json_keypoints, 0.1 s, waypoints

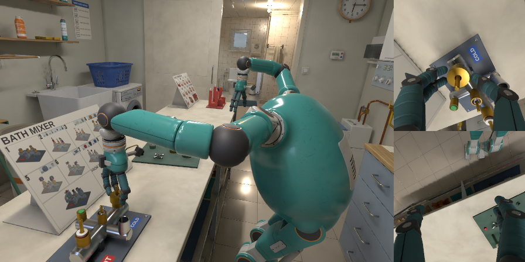R 345 -239 202, 0 -1 -100, 4 100 -1, 126, tips 0 -75 146, 12 74 147, -12 74 147. L 332 617 94, 3 -1 -100, -96 27 -3, 44, tips 0 31 145, 12 -30 147, -12 -30 146. Base. Camera -169 1000 501, 51 -80 -33, -84 -55 5
{"right": {"points": [344.4, -237.2, 321.9, 342.1, -311.6, 202.7, 347.5, -165.6, 201.1], "thumb": [0.0, -74.9, 145.6], "index": [11.5, 73.6, 146.7], "middle": [-11.5, 73.6, 146.7]}, "left": {"points": [328.1, 618.8, 214.3, 300.9, 625.8, 93.3, 362.5, 608.8, 95.4], "thumb": [0.0, 31.1, 145.3], "index": [11.5, -29.9, 146.8], "middle": [-11.5, -29.9, 146.4]}, "base": [0.0, 0.0, 0.000]}

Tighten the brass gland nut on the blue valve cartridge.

{"right": {"points": [344.9, -237.0, 321.1, 342.5, -311.5, 202.0, 347.8, -165.5, 200.3]}, "left": {"points": [328.3, 618.2, 213.4, 300.1, 621.2, 92.4, 363.8, 613.5, 94.5], "thumb": [0.0, 31.3, 145.3], "index": [11.5, -29.6, 146.8], "middle": [-11.5, -29.4, 146.4]}, "base": [0.1, 0.2, -0.001]}
